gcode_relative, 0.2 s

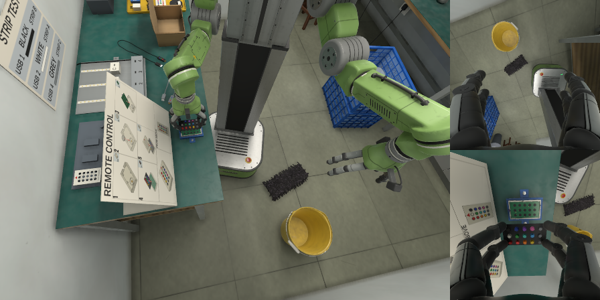R 286 -206 901, 0 0 -100, -31 95 0, 60, tips 18 -38 147, 18 38 147, -18 39 146, -18 -40 147. L 432 343 1016, 0 0 -100, 0 -100 0, 126, tips 18 74 147, 18 -74 147, -18 -74 147, -18 74 147. Base. Camera 679 -68 1584, -40 2 -92, -13 99 8

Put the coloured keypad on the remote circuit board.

T1 G91 G1 X-12.8 Y-3.2 Z-30.4 A0.0 B0.0 C0.0 S45.7
T2 G91 G1 X0.3 Y0.1 Z-0.2
